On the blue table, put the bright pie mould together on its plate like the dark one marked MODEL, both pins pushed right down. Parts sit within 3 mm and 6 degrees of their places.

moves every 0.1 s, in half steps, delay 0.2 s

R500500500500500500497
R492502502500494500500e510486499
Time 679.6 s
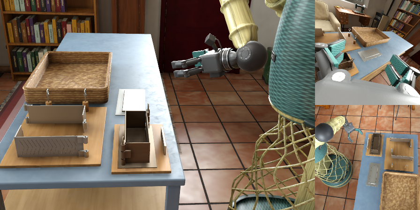C527 R524594506425534557560498580112e545493560

R481506504498486499493e525466502
R467510507496474495500e522462522
R454514510496464492493
R442518514497456491500
R432522515495448489494
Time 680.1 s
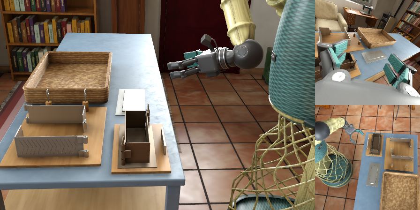C527 R518595507418536545548499588102e548488561

R431522514495446489500
R432522515498446489494
R431522514499444487500e490502626
R431522514499444487494e491510631
R431520516501444488500e493520633
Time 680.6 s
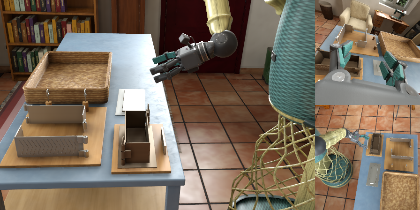C527 R500601511411545503502498600085e544486587

R431520516501444488494e495528629
R432522515502444489500e497534619
R432522515504444491494e499538605
R431522516504444491500e497540590
R431522516507444490494e494542573
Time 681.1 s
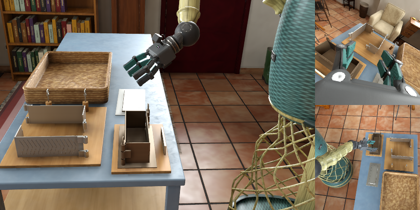C527 R481607515426555461452499588069e543491619

R431520516508444491500e489546555
R431522516507444493494e482550538
R430520518506444494500e476554522
R432524519509446494494e468562508
R431522516511448495500e464566493
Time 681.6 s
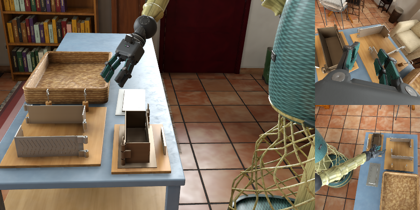C527 R463613520459563434414499552053e541502636

R434522516511448498496e460568478
R443520510508452498500
R452518506508460498500
R464512500506470499500
R477508494504480501500
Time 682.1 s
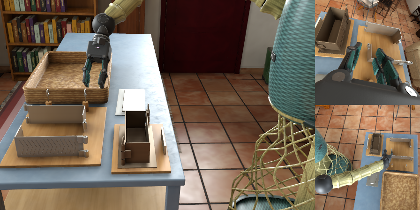C527 R445619524496570429400500506042e531519632

R488504492502488501500
R494500491
R498500492
hold
hold
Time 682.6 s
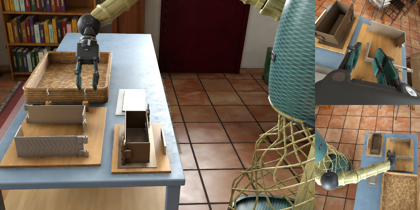C527 R440621523506572431400500492042e526527625

hold
hold
R497510486
R494522469503498499496
R495536458
R495542458501500498492
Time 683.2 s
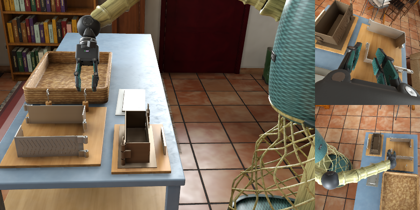C527 R440622520506572431400500492042e525528623

R497546464500502500500
R500546471499502502497
R503544473e488534485
R503538478500500500500e492530487
R503530485e493522488
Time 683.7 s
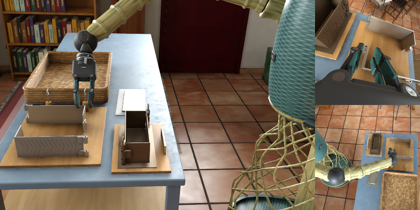C527 R439635511506573432400501492031e521536614

R501520491502500501484e496514492
R501510496e499504494
Re500502500
R501500498
hold
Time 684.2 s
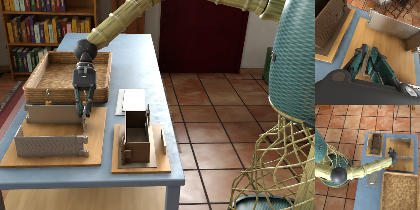C527 R439641508506573432400500491015e520541611

hold
R500498500500500500485
hold
R500500500
hold
hold
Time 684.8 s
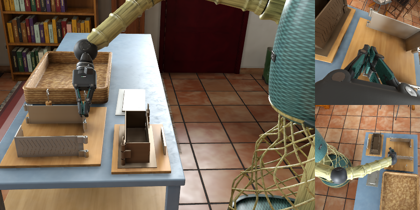C527 R439641507506573432400501491003e520541611

hold
R500480500
R500454500
R500426500
R503408502499502502500
R512396511499514502500
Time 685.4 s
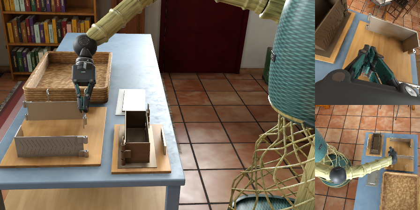C527 R439634507507573432400501492003e520538611

R527398521500526500500
R542420531502540501500
R550452536502548501500
R554478538500552500500
R551490539500552500500
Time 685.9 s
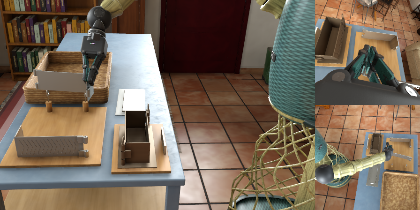C527 R446610513489573433401500517003e530512618

R553496540502554501500
R553498540502554501500
R554500541502554501500
R553502540503554499500
R551502542503554499500e555426414
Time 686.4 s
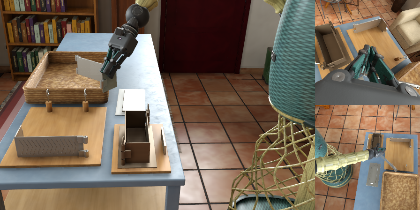C527 R461608524456572446423501563003e546487619

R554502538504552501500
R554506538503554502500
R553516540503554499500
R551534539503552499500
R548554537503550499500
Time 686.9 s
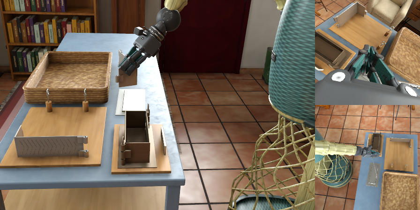C527 R476609536435572476465500594003e560469599

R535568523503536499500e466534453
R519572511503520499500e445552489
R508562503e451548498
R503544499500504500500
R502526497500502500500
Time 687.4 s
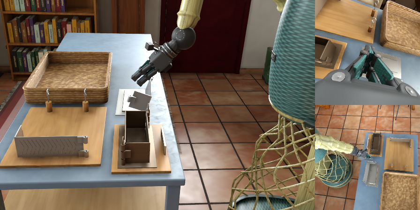C527 R485625543431573499498499600000e556473585

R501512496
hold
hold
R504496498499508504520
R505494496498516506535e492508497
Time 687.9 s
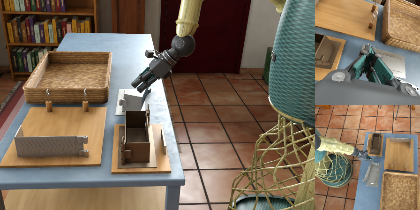C527 R485630543431573500498499600000e551478585

R505496496498518506500
R503496499498516506528
R502496497498510506500e496508499
R502496497499506504500e490510515
hold
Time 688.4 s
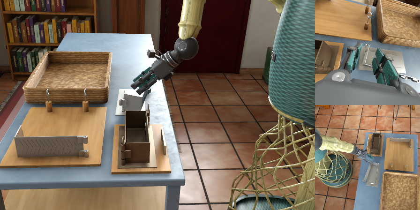C527 R486629542428569508512500599040e550480583

hold
hold
hold
hold
hold
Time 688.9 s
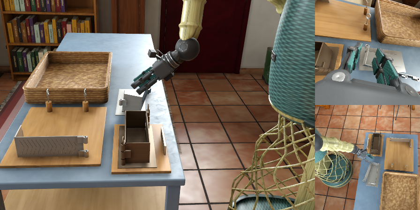C527 R486628542427568509513501599040e549481585

R492512502500500500497
R483526503500500500493
R478536504
R477538506500500500496
R481534507
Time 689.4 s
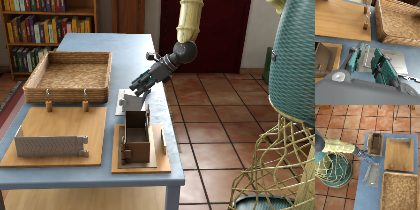C527 R484632543427568509513501599033e546484585

R482528505502502501500
R486522503
R492516502500500500486e492514494
hold
R500502500
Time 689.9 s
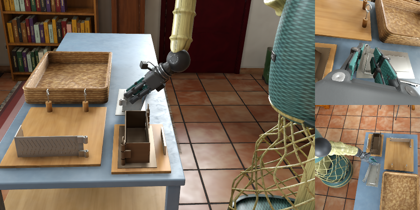C527 R479641544427568510514500599025e540492585

hold
R500500500500500500485
R500500500
R500500500
hold
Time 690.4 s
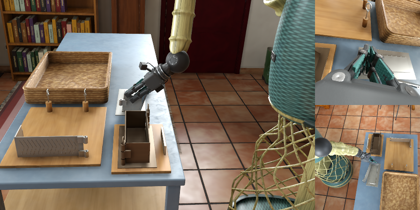C527 R478641544427568510514500599002e540493585

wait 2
R498498499499498497500
R497494498500498493500
R497492498501498491500
R497492498501496491500
R497494498501496491500
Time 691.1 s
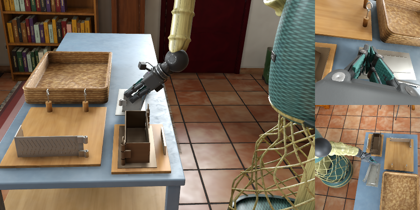C527 R478641544429570509513500599003e540492585

R497494498501496491500
R499496497502494494500
R504498498501490498500
R504500498503490499500
R504500498503490499500
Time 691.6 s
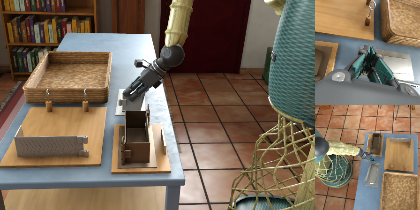C527 R477640543434575507509499600003e542489586

R505500496500490500500
R505502496500490500500
R502508501500492500500
R498512503498494499500e490514518
R494510506e493510514
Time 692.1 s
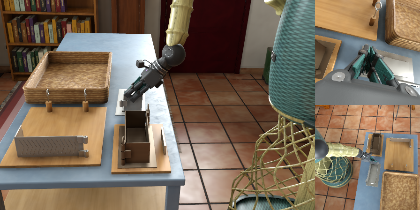C527 R478640543433575500499499600003e542490590

R492504509e496504507
R492500509e498502506
R491500506e498502506
R495500504e499502502
Re500502500
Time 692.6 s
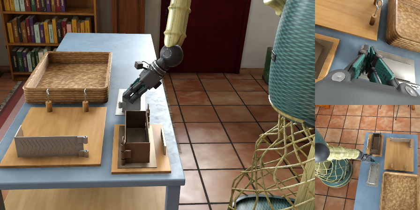C527 R477642544434575498496500600003e540492594

Re500502500
Re498502499
Re499500497
Re499500497
Re500502500
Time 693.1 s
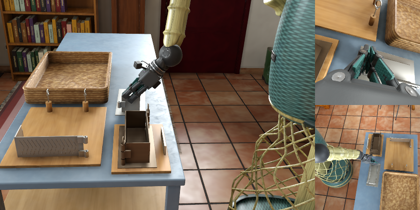C527 R476642545434575498497500600003e540492595

Re500502500
Re499500497
Re499500497
R500500500500500500524
hold
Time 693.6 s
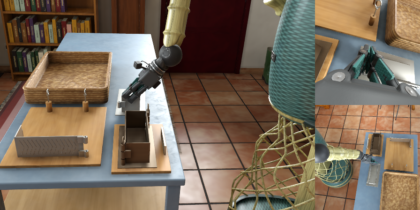C527 R476642545434575498497500600003e540492595

R500498500
hold
hold
R500500500499500502500
hold
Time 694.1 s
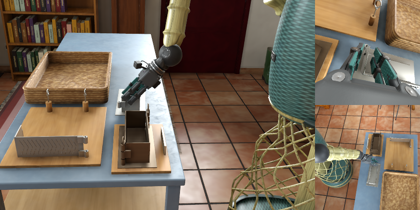C527 R476642545434575498497500600030e540492595

hold
hold
R501480498
R501458498
R499434494e544444489
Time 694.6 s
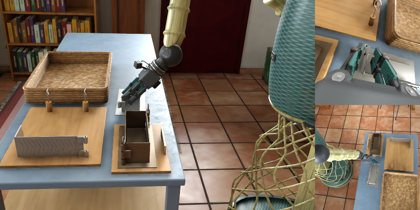C527 R476642545433575498497500600030e539492596

R496424485500498500503e554436474
R482436452e543452442
R468458416502498501506
R458478394
R456488391500498500503e492520430
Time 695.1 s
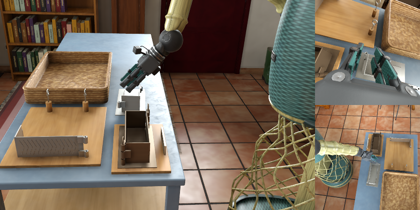C527 R474626540433574497496501600033e550479589

R458492390499496502500e467542473
R456496393501496503503e455556492
R456502393e447568500
R457502389499498502500e450572493
R456500391498498503503e453576488
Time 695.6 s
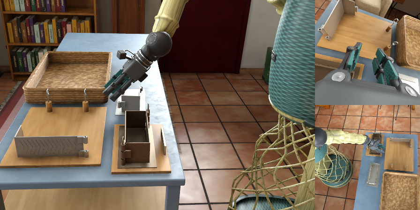C527 R462622511433574496493499600042e546486573

R456500393498496503505e451584486
R455502398e449594490
R455506402501496503500e455596482
R459508417e465588477
R464508435498498503503e471580485
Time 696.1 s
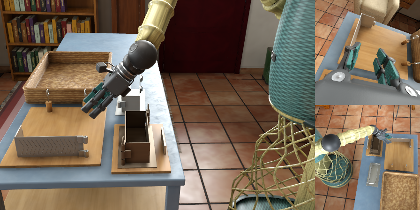C527 R450623481432573494491500600047e533508569

R472510459e481560489
R477512477
R485508490
R492506497
hold
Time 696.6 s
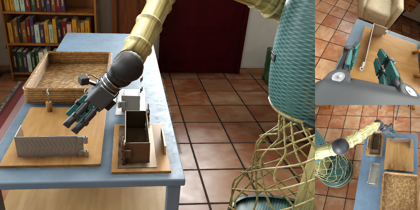C527 R441625465432573493490500600050e527526564

R499502502
R500500500
hold
hold
hold
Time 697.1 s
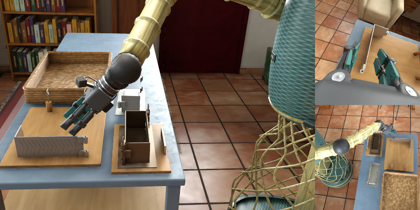C527 R440626464431572493490500599050e526528563

R484506502500500500495
R466514504500500500488
R455524503
R455532503500500500496
R461538500e485560497
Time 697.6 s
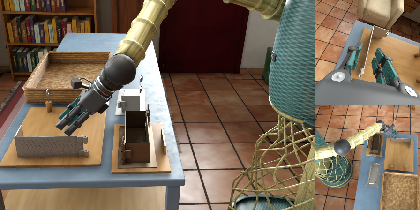C527 R435628465431572493490500599038e525530563

R471542500499500502496e483566508
R476544500e487558501
R479538498
R486528496
R491518499500500500485
